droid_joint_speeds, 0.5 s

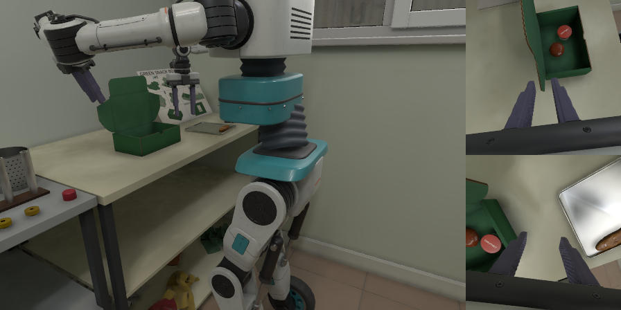R joints 85 39 -93 95 85 -84 89, 486 -183 886, 0 0 -100, -54 -84 0, 60. L joints 81 34 -69 65 100 -86 -61, 592 156 987, 3 -47 -88, -100 0 -3, 30. Torso joints 375. Base. Camera -336 837 1143, 47 -82 -33, -87 -50 -1

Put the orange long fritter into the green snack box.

[-0.03, 0.50, 0.00, 0.41, -0.04, 0.03, 0.64, 0.53, 0.00, 0.00, 0.00, 0.00, 0.00, 0.00, 0.00, 0.77, -0.002, 0.000, 0.000, 0.000]
